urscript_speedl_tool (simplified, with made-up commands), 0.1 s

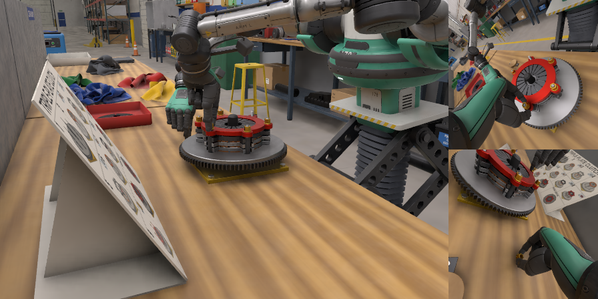R -111 327 1081, 0 100 -1, -14 0 -99, 1, tips 15 34 124, 16 57 125, 7 43 71, -10 40 63, -21 39 57. L -33 221 824, 0 100 -1, -17 -1 -98, 8, tips 15 -31 124, 16 -64 126, 7 -45 62, -11 -43 56, -22 -42 50. Base. Camera 342, 0 32 95, 100 1 0

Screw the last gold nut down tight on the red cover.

right: speedl(in_tool([0.000, 0.000, 0.000, 0.00, 0.00, 0.00]), a=5)
right: rq_move(255)
right: set_thumb([0.000, 0.000, 0.000])
right: set_index([0.000, 0.000, 0.000])
right: set_middle([0.000, 0.000, 0.000])
right: set_ring([0.000, 0.000, 0.000])
right: set_little([0.002, 0.010, -0.012])
left: speedl(in_tool([-0.001, 0.005, 0.002, 0.02, -0.01, -1.88]), a=5)
left: rq_move(234)
left: set_thumb([0.000, 0.000, 0.000])
left: set_index([0.000, 0.000, 0.000])
left: set_middle([0.000, 0.000, 0.000])
left: set_ring([0.000, 0.000, 0.000])
left: set_little([0.000, 0.000, 0.000])
set_base([0.000, 0.000, 0.00])
